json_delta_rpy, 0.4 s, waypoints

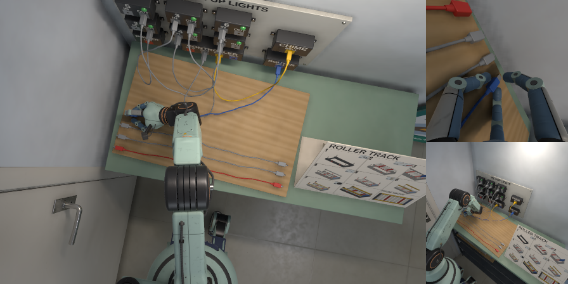R 485 321 890, -4 84 -54, 84 32 43, 26, tips 0 -21 146, 18 10 146, -18 11 147. Base. Camera 347 27 2015, 8 -1 -100, 17 -98 2

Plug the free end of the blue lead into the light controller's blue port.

{"arm": {"position": {"x": 0.0, "y": 0.0, "z": -2.0}, "rotation": {"roll": -0.7, "pitch": 0.2, "yaw": -0.6}, "grip": 0.10, "thumb": {"thumb_x": 0.0, "thumb_y": 5.1, "thumb_z": 0.1}, "index": {"index_x": -4.8, "index_y": -3.2, "index_z": 0.0}, "middle": {"middle_x": 5.9, "middle_y": -3.6, "middle_z": 0.1}}, "base": {"forward": -0.1, "left": 0.3, "turn_left": 0.0}}
